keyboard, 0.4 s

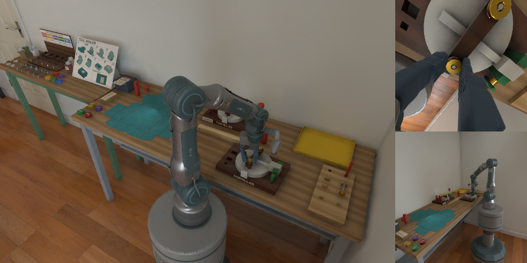R 229 885 902, 5 100 -1, 97 -5 -26, 24. Base. Camera 987, -1 62 78, 100 2 0

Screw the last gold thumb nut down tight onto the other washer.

> a2 s4 e20 x24
